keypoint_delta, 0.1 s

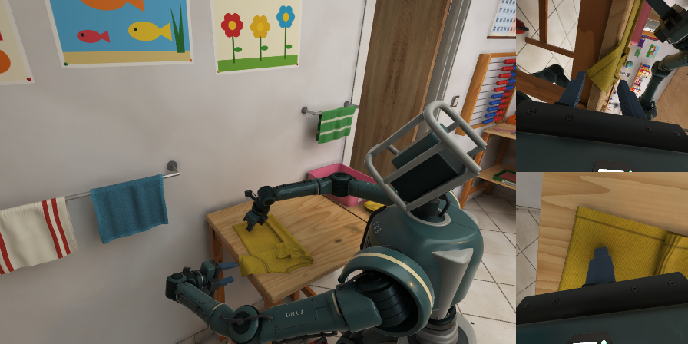R -27 744 1009, -32 91 26, 60 -2 80, 0. L -84 758 770, 76 29 58, 23 -96 17, 52. Base. Camera 762, 0 43 90, 100 -1 0

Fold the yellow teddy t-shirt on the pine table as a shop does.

R500501500497500496502500503 L506521505496480505505483511 B500500500
